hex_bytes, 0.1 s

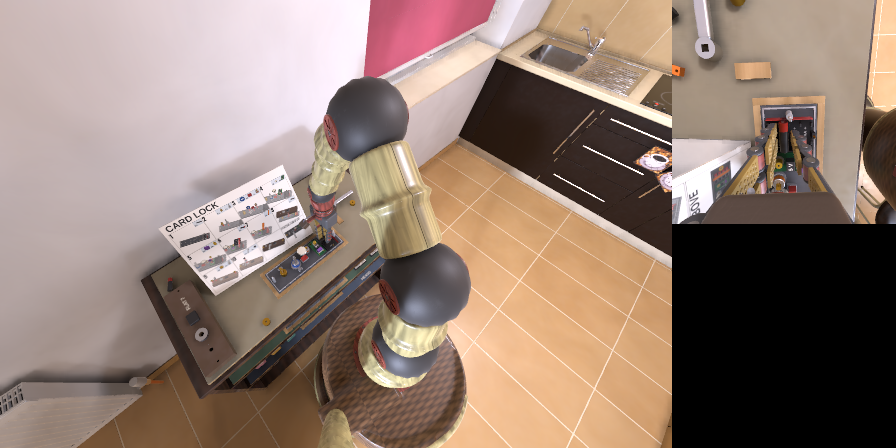R -40 851 487, 0 100 0, 67 0 -74, 21. Base. Camera 901, 0 84 54, 100 0 0

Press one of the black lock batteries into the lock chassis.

8037FD7D2800800800C95800800800
